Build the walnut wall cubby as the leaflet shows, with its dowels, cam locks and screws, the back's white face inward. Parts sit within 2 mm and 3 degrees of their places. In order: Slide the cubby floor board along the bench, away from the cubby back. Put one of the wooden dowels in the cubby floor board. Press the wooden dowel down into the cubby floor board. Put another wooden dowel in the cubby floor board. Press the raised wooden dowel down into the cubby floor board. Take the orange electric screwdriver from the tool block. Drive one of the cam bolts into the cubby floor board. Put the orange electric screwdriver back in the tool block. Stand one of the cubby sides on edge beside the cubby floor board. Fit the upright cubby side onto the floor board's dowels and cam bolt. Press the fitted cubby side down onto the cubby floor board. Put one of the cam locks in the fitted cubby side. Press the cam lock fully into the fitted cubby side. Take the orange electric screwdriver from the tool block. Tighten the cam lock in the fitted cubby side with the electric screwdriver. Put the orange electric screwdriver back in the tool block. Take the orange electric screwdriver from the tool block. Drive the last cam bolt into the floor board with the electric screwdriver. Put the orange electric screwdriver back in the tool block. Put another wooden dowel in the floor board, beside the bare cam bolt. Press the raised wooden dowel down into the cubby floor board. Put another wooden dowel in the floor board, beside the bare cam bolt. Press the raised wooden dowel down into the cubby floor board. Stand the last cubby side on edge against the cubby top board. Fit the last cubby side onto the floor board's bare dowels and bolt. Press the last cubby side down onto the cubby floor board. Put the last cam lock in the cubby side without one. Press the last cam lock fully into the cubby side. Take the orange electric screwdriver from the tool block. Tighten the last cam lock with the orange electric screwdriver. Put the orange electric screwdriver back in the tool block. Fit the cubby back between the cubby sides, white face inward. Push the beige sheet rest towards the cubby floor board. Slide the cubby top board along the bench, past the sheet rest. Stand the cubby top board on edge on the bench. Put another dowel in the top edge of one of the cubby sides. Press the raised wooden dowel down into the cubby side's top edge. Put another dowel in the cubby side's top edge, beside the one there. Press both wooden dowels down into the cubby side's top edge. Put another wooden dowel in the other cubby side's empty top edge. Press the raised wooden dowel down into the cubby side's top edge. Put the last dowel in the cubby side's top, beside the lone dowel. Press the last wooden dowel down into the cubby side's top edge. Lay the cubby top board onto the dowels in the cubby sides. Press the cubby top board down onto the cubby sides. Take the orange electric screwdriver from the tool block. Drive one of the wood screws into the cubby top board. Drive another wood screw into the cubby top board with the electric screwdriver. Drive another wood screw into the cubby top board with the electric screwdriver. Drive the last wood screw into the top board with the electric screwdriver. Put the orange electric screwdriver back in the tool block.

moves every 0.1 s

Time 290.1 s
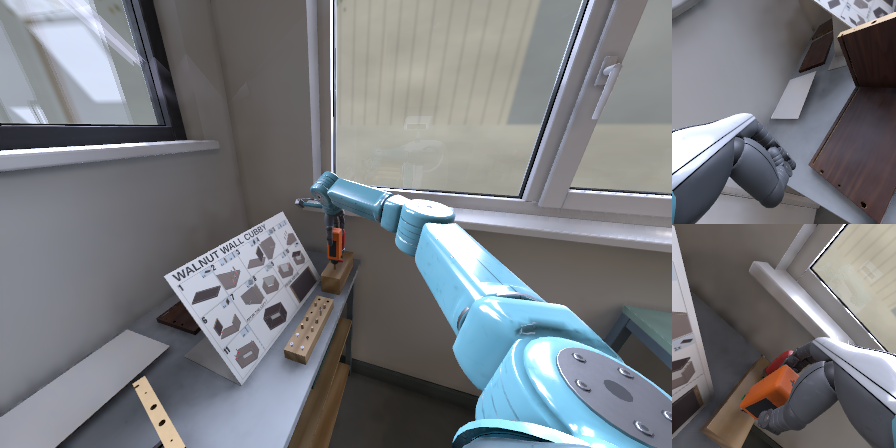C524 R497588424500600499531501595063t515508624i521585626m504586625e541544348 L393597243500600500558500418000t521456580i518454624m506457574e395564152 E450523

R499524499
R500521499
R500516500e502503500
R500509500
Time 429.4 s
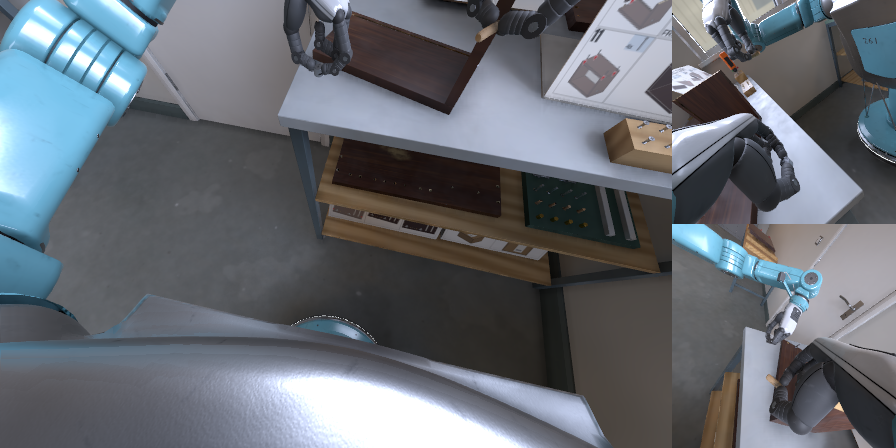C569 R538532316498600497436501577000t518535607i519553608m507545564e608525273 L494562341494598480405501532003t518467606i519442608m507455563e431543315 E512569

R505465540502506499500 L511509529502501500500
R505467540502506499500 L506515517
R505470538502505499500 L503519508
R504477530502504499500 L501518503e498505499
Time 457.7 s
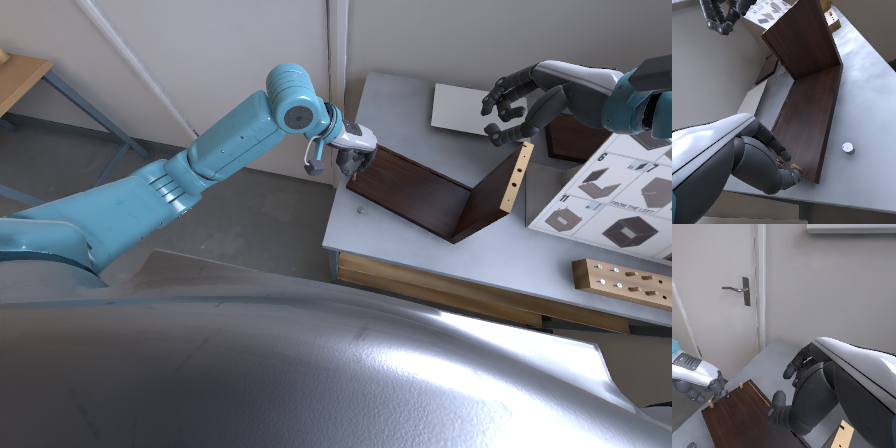C569 R557568319443582507512500599011t517529607i518566608m506544574e630550240 L510607325500600499406500465007t515469624i516438625m507457574e425586297 E512569

L489496498
L493499498
hold
hold
hold
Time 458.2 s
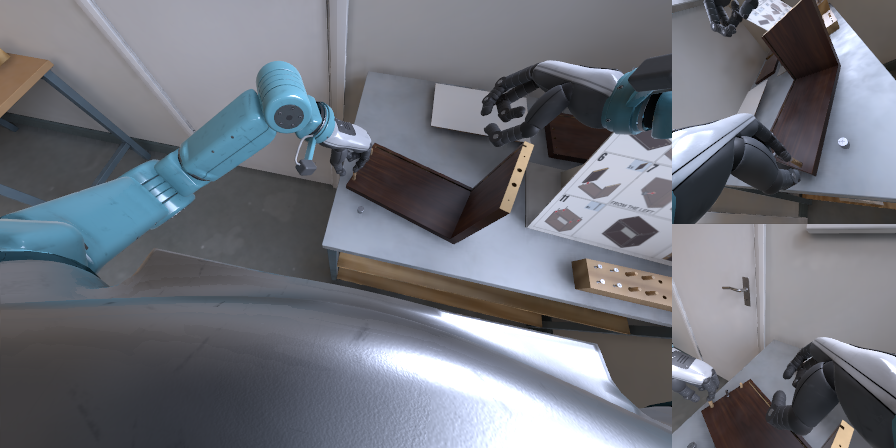C569 R557568319443582507512500599011t517529607i518566608m506544574e630550240 L508606325500600499407500464007t515469624i516438625m507457574e422586297 E512569

L500504500
L500509500
L500511500
L499512500500500501500
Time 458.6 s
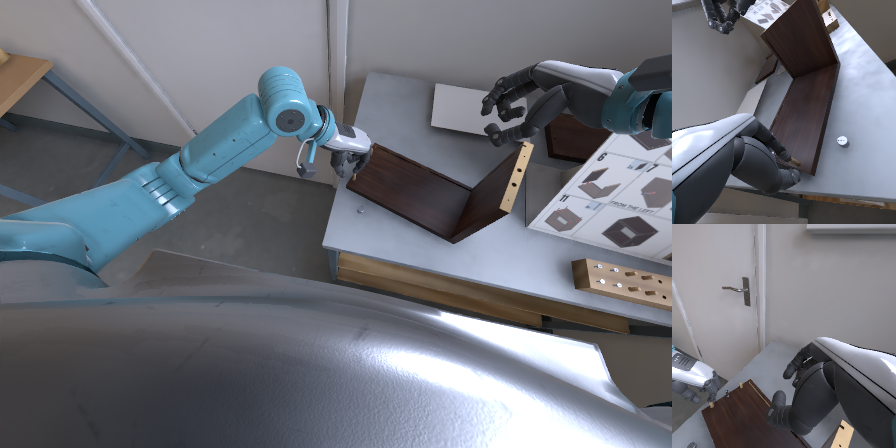C569 R557568319443582507512500599011t517529607i518566608m506544574e630550240 L508608325501600499407501464006t515469624i516439625m507457574e422587296 E512569

L499514500i499499501
L498516500i499498501
hold
L497513499i499495502
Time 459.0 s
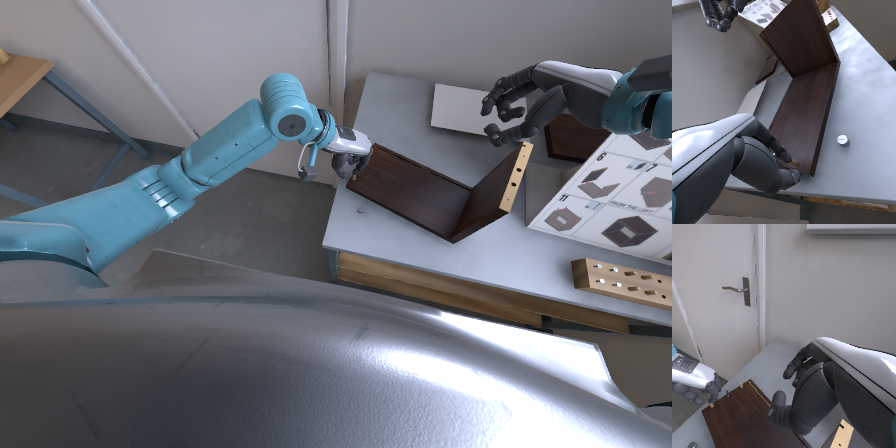C569 R557568319443582507512500599011t517529607i518566608m506544574e630550240 L508610326502600500406502465005t515469624i516441624m507457574e421587296 E512569

hold
Li499494502
Li499493502
hold
Li498492503
Li498491503
hold
Li498490502
Li498489502
hold
Li498488502
R501499500 L498512500
R504495496 L498505500i498488502
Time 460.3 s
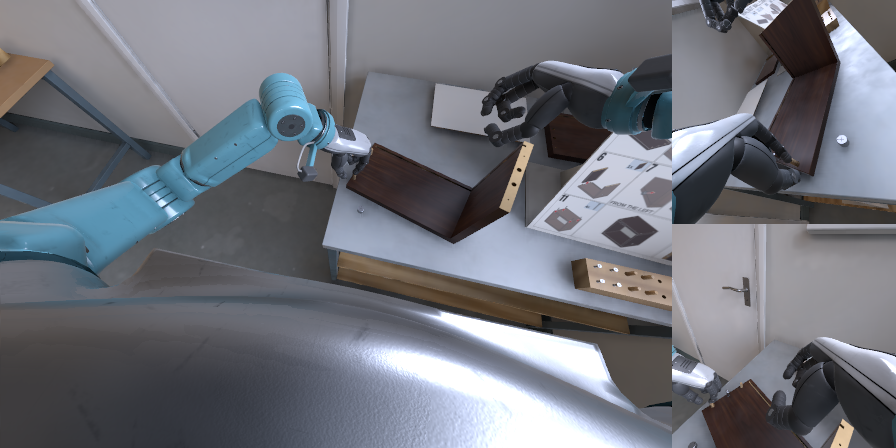C569 R557568319443582507512500599011t517529607i518566608m506544574e631550240 L508610325502600500406502465006t515469624i516440625m507456575e421587296 E512569

R508489491 L498496500i498487502
R513480484 L498485501
R517472477 L496474501i500499500
R520468473 L487468502i501507499
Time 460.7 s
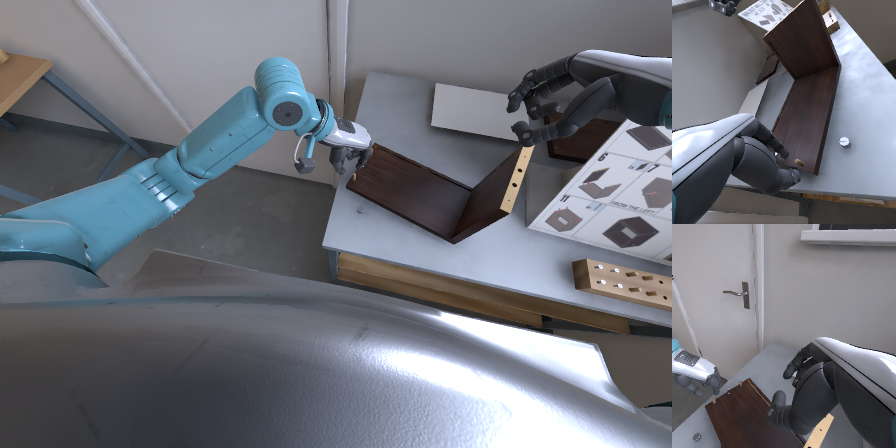C569 R561562313443582507512500599011t517529607i518566608m506544574e633543231 L507605325500600499407500464011t515469624i514428627m507456575e422585298 E512569

R521468472 L479466504i501509499
R520469474 L474465506i501506499
R518472476 L472464506
R514478482 L473466506
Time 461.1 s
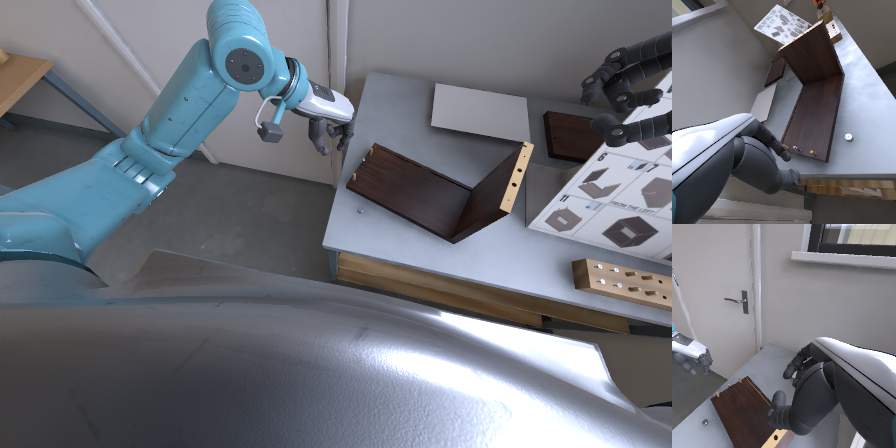C569 R571547301443582507512499599011t517529607i518566608m506544574e634531215 L497589327500600499407500464007t515469624i515437626m507456575e416578302 E512569

R510485488 L476469505
R505493494 L481477504
L487485503
L494493502
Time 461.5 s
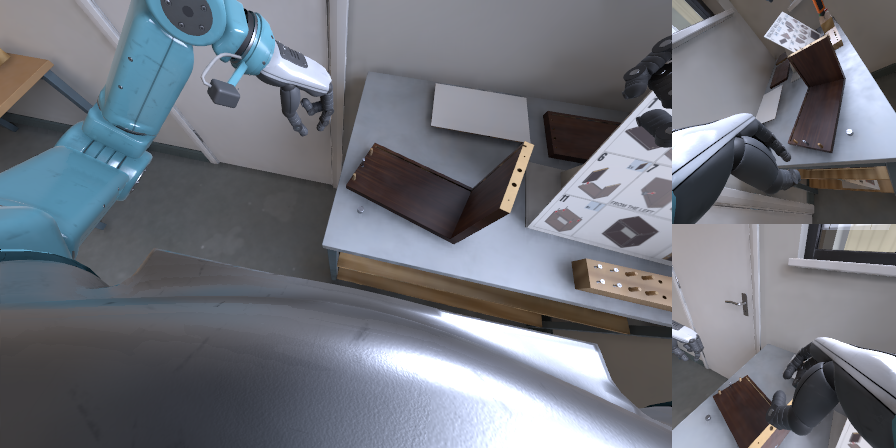C569 R573543298443582507512500599011t517529607i518566608m506544574e634528210 L489579329500600499406500465007t515469624i516437626m507456575e411572303 E512569

hold
L500500500
hold
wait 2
R500497500 L500497500
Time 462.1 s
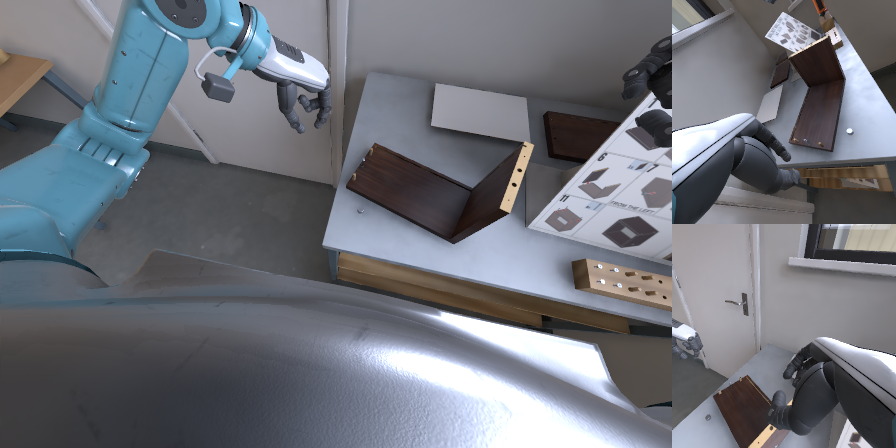C569 R573543298443582507512500599011t517529607i518566608m506544574e634528210 L488578329500600499407499465007t515469624i516437626m507456575e411572304 E512569

R500490499e500492499 L500490499e497486499
R500482499e500484499 L500482499e494474497
R499477498e500482501 L500477499e493468495
R500480500e500486503 L500480500e494471495
